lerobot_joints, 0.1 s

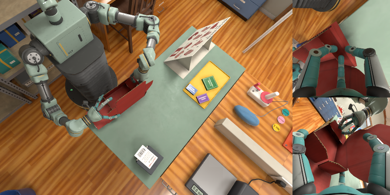R joints 31 27 -10 101 -98 89 163, 499 -93 951, 10 99 -7, 87 -6 49, 142, tips 0 -91 141, 60 34 148, -79 49 139. L joints 93 34 -80 93 -115 111 108, 519 121 941, -2 -22 -97, 12 97 -22, 24, tips 0 20 144, 17 -10 145, -18 -11 146. Torso joints 267. Base. Camera 762 -199 1919, -13 28 -95, 73 68 10
{"right_j1.pos": 31.4, "right_j2.pos": 27.0, "right_j3.pos": -9.7, "right_j4.pos": 100.9, "right_j5.pos": -97.7, "right_j6.pos": 88.5, "right_j7.pos": 163.2, "right_grip.pos": 100, "right_thumb_x.pos": 0.0, "right_thumb_y.pos": -91.0, "right_thumb_z.pos": 140.8, "right_index_x.pos": 59.6, "right_index_y.pos": 34.3, "right_index_z.pos": 148.3, "right_middle_x.pos": -78.5, "right_middle_y.pos": 49.3, "right_middle_z.pos": 139.5, "left_j1.pos": 93.2, "left_j2.pos": 33.9, "left_j3.pos": -80.0, "left_j4.pos": 93.5, "left_j5.pos": -115.1, "left_j6.pos": 110.8, "left_j7.pos": 108.0, "left_grip.pos": 17, "left_thumb_x.pos": 0.0, "left_thumb_y.pos": 19.6, "left_thumb_z.pos": 144.2, "left_index_x.pos": 17.0, "left_index_y.pos": -10.4, "left_index_z.pos": 145.5, "left_middle_x.pos": -17.8, "left_middle_y.pos": -10.7, "left_middle_z.pos": 145.6, "t1.pos": 267.5, "forward.pos": 0.0, "left.pos": 0.0, "turn_left.pos": 0.0}

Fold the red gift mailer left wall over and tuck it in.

{"right_j1.pos": 31.3, "right_j2.pos": 26.8, "right_j3.pos": -9.6, "right_j4.pos": 101.0, "right_j5.pos": -97.6, "right_j6.pos": 88.3, "right_j7.pos": 162.7, "right_grip.pos": 100, "right_thumb_x.pos": 0.0, "right_thumb_y.pos": -85.0, "right_thumb_z.pos": 143.8, "right_index_x.pos": 70.6, "right_index_y.pos": 41.3, "right_index_z.pos": 144.3, "right_middle_x.pos": -73.5, "right_middle_y.pos": 40.3, "right_middle_z.pos": 143.5, "left_j1.pos": 91.6, "left_j2.pos": 35.7, "left_j3.pos": -77.7, "left_j4.pos": 93.1, "left_j5.pos": -113.3, "left_j6.pos": 109.2, "left_j7.pos": 107.7, "left_grip.pos": 28, "left_thumb_x.pos": 0.0, "left_thumb_y.pos": 28.1, "left_thumb_z.pos": 146.5, "left_index_x.pos": 25.0, "left_index_y.pos": -14.4, "left_index_z.pos": 146.5, "left_middle_x.pos": -23.9, "left_middle_y.pos": -13.6, "left_middle_z.pos": 146.1, "t1.pos": 267.4, "forward.pos": 0.0, "left.pos": 0.0, "turn_left.pos": 0.0}
